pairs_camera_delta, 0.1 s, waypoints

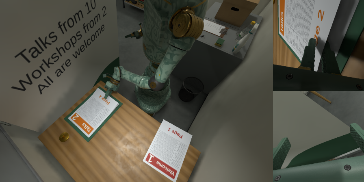R -74 -549 1272, -88 8 46, 40 -38 83, 110. L -219 45 929, -47 85 24, 39 -4 92, 13. Base. Camera 861, 1 -50 -87

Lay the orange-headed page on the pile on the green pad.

R: position x=+0 y=+0 z=-1 rotation rx=+0.1 ry=-0.1 rz=-0.5 | L: position x=+0 y=+0 z=-1 rotation rx=+0.1 ry=-0.3 rz=+0.2 | base forward=+0 left=+0 turn_left=-0.1
